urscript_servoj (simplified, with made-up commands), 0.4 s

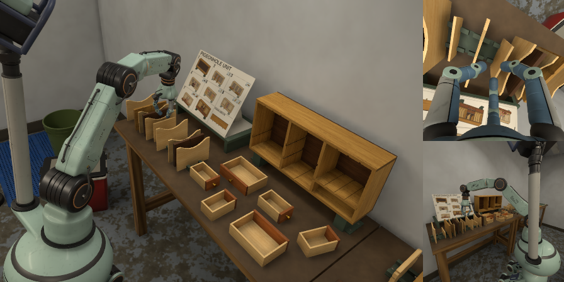R joints -19 31 64 2 77 -55, 539 209 172, -5 7 -100, 28 96 5, 29, tips 0 -22 147, 19 11 147, -19 11 147. Torso joints 230. Base. Camera -318 -812 943, 62 54 -57, 68 -73 6
servoj([-0.3385, 0.5493, 1.1141, 0.0278, 1.3432, -0.9580])
rq_move(204)
set_thumb([0.000, -0.022, 0.147])
set_index([0.019, 0.011, 0.147])
set_middle([-0.019, 0.011, 0.147])
set_torso([0.230])
set_base([0.000, 0.000, 0.0000])

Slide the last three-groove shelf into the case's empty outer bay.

servoj([-0.4080, 0.5505, 1.1148, -0.0612, 1.3265, -0.9599])
rq_move(203)
set_index([0.019, 0.012, 0.147])
set_middle([-0.020, 0.011, 0.147])
set_base([0.000, 0.000, 0.0002])
